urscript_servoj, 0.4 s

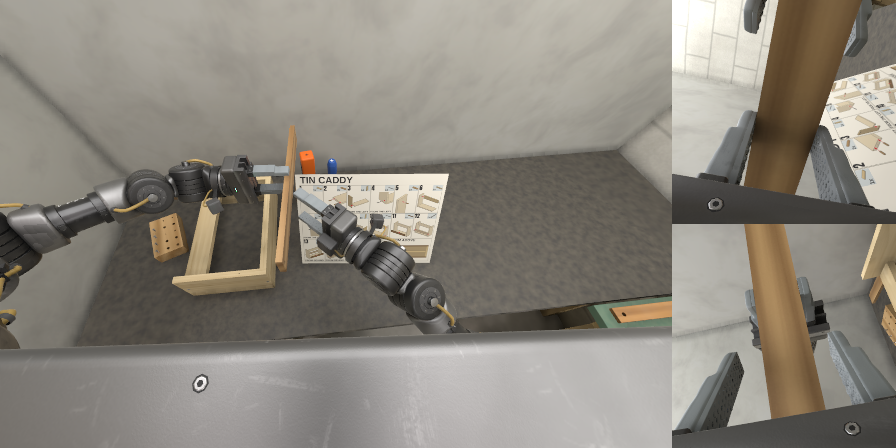R joints 2 10 -43 132 -6 -36 -77, 418 54 350, 67 74 0, 0 0 -100, 70. L joints 57 50 -80 103 -7 37 150, 494 97 350, 1 -100 0, 1 0 -100, 44. Torso joints 863. Base. Camera 118 -4 764, 53 -2 -85, -3 -100 0
servoj([0.0427, 0.1785, -0.7534, 2.3043, -0.1021, -0.6268, -1.3516]) # right
rq_move(93) # right
servoj([0.9953, 0.8780, -1.4043, 1.8014, -0.1256, 0.6461, 2.6132]) # left
rq_move(152) # left
set_torso([0.863])
set_base([0.000, 0.000, 0.0000])

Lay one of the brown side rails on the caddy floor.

servoj([0.1071, 0.0980, -0.7643, 2.2003, -0.1014, -0.6258, -1.3660]) # right
servoj([0.9953, 0.8774, -1.4039, 1.8036, -0.1254, 0.6437, 2.6145]) # left
rq_move(175) # left
set_base([0.000, 0.000, -0.0003])
